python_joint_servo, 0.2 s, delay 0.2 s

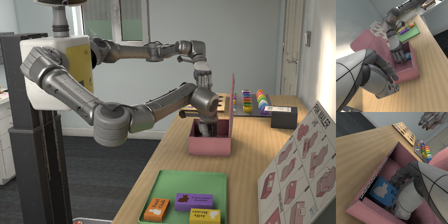R joints 56 40 -52 96 86 -64 -38, 650 -61 860, 9 3 -100, -4 100 3, 53, tips 13 15 134, 25 84 135, 7 85 135, -11 84 131. L joints 52 70 -43 119 97 -53 -14, 601 195 1003, 7 -16 -98, -37 91 -18, 6, tips 17 -39 134, 25 -61 135, 7 -61 136, -11 -62 131. Torso joints 693. Base. Camera 755 -1296 1347, -20 94 -28, 98 20 -3
right.servo_j([0.972, 0.698, -0.911, 1.678, 1.509, -1.110, -0.669])
right.gripper.move(0.053)
right.move_thumb(0.013, 0.015, 0.134)
right.move_index(0.025, 0.084, 0.135)
right.move_middle(0.007, 0.085, 0.135)
right.move_ring(-0.011, 0.084, 0.131)
left.servo_j([0.907, 1.217, -0.742, 2.072, 1.689, -0.926, -0.237])
left.gripper.move(0.006)
left.move_thumb(0.017, -0.039, 0.134)
left.move_index(0.025, -0.061, 0.135)
left.move_middle(0.007, -0.061, 0.136)
left.move_ring(-0.011, -0.062, 0.131)
torso.move(0.693)
base.move(0.000, 0.000, 0.000)

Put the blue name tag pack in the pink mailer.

right.servo_j([0.971, 0.700, -0.909, 1.680, 1.512, -1.110, -0.670])
right.gripper.move(0.057)
right.move_thumb(0.013, 0.013, 0.134)
right.move_index(0.025, 0.087, 0.135)
right.move_middle(0.007, 0.087, 0.135)
right.move_ring(-0.011, 0.085, 0.131)
left.move_thumb(0.016, -0.039, 0.135)
left.move_middle(0.007, -0.062, 0.136)
